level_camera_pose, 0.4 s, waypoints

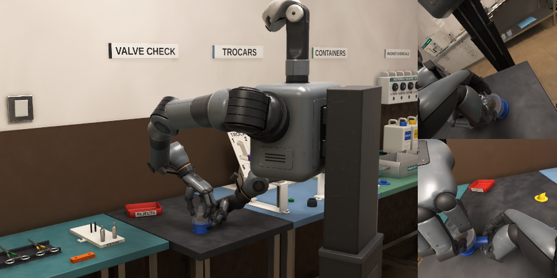R 0 555 1700, -52 69 -50, -52 21 83, 5, tips 17 32 122, 25 62 125, 6 45 64, -14 43 56. L -38 502 1664, 0 100 0, -89 0 45, 36, tips 17 -21 123, 26 -73 124, 6 -73 124, -13 -40 67. Base. Camera 574, 0 15 99, 100 1 0
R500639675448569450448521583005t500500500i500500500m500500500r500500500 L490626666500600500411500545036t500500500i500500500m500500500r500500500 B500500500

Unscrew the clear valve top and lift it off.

R500639675448569450448521583000t503506499i499493498m500500499 L491625667499600499438500579027t500496500i500504500m500504500
